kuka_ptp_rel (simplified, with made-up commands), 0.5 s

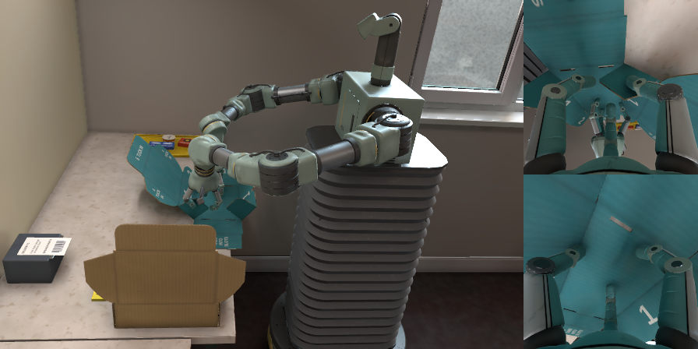R joints 73 25 -87 87 -137 103 31, 523 -108 797, -1 0 -100, -100 1 1, 81, tips 0 -49 147, 42 24 146, -42 24 146. L joints 82 30 -93 86 -105 76 56, 550 73 856, 0 -37 -93, 91 39 -15, 51, tips 0 34 147, 29 -16 146, -29 -16 147. Torso joints 340. Base. Camera 547 1366 1627, -12 -88 -46, -99 9 8

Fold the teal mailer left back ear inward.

R: PTP_REL {A1 0.00, A2 -0.03, A3 0.00, A4 -0.06, A5 0.01, A6 0.00, A7 -0.02}
R: GRIP(82.3)
L: PTP_REL {A1 -5.50, A2 -6.68, A3 0.73, A4 -4.18, A5 -5.19, A6 -7.82, A7 5.58}
L: GRIP(49.0)
